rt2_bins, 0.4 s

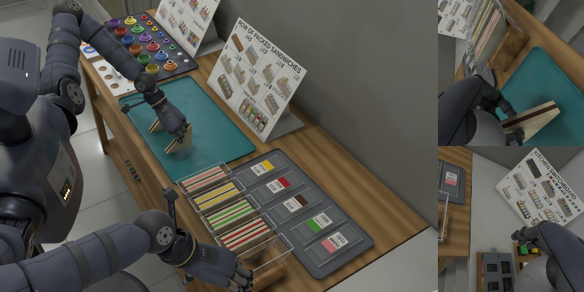R 493 -274 303, 0 0 -100, 100 0 0, 96, tips 15 -12 123, 21 106 124, 4 106 125, -13 107 122, -28 104 102. L 364 380 70, 30 17 -94, -51 86 0, 7, tips 16 -30 123, 16 -61 125, 7 -44 66, -9 -40 58, -21 -40 52. Base. Camera 492 -704 1111, 1 71 -71, 100 -1 0

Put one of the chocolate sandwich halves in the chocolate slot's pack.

0 128 128 128 128 128 128 0 128 128 128 128 128 128 128 128 128 128 128 128 128 128 128 144 96 187 121 139 126 255 128 128 128 128 128 128 128 127 127 127 127 127 128 128 128 128 128 128
